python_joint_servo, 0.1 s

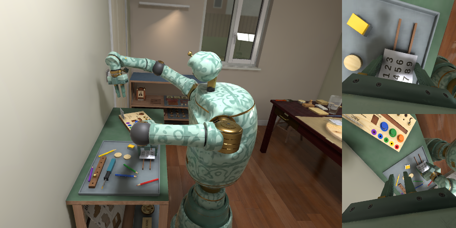R joints 124 45 -103 73 -118 137 -91, 524 -322 307, -18 7 -98, -91 37 19, 25. L joints 98 -4 -114 96 100 -60 25, 361 -124 24, -1 -26 -97, -100 6 0, 83. Torso joints 299. Base. Camera 367 873 735, -11 -90 -41, -99 10 6
right.servo_j([2.161, 0.778, -1.794, 1.266, -2.059, 2.392, -1.582])
right.gripper.move(0.025)
left.servo_j([1.713, -0.068, -1.988, 1.677, 1.749, -1.049, 0.434])
left.gripper.move(0.083)
torso.move(0.299)
base.move(0.000, 0.000, 0.000)

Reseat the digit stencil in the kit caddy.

right.servo_j([2.155, 0.771, -1.785, 1.273, -2.055, 2.388, -1.563])
left.servo_j([1.724, -0.064, -1.984, 1.689, 1.744, -1.050, 0.444])
